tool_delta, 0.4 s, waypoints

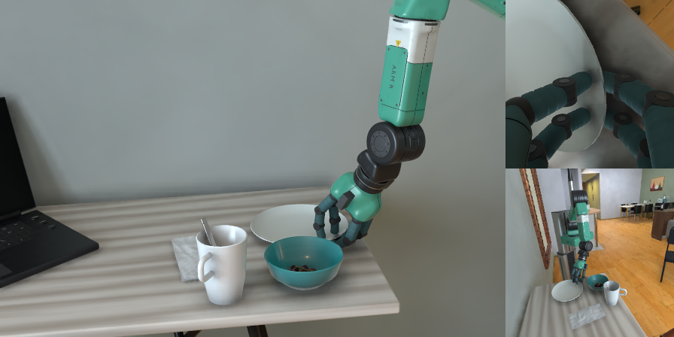R 129 565 1168, -38 84 37, 60 54 -60, 0, tips 19 -5 145, 18 9 146, -18 10 146, -18 -7 146. Camera 1334, -1 34 94, 100 4 0

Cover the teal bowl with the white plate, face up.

R500495490523501500500t500528482i500459469m500458469r500540468
